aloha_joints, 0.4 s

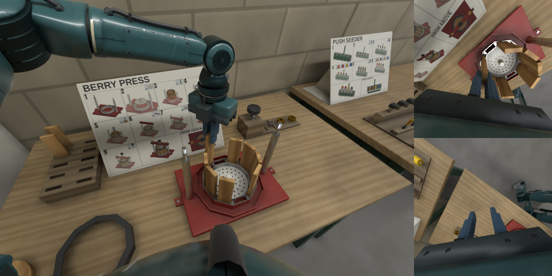R joints 125 67 -110 74 -80 106 -65, 456 -493 284, 0 0 -100, -95 31 0, 33. L joints 113 13 -113 87 117 -78 36, 458 25 171, -6 3 -100, -49 -87 0, 9. Torso joints 359. Base. Head 5 43. Camera 112 7 492, 73 6 -68, 8 -100 0
[1.981, 0.220, -1.977, 1.512, 2.045, -1.357, 0.632, 0.08, 2.183, 1.167, -1.919, 1.298, -1.400, 1.846, -1.142, 0.30, 0.359, 0.000, 0.000, 0.000, 0.080, 0.751]

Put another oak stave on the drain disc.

[1.957, 0.220, -1.987, 1.520, 2.021, -1.332, 0.641, 0.00, 2.183, 1.168, -1.919, 1.298, -1.400, 1.846, -1.142, 0.30, 0.359, 0.000, 0.000, 0.000, 0.080, 0.750]
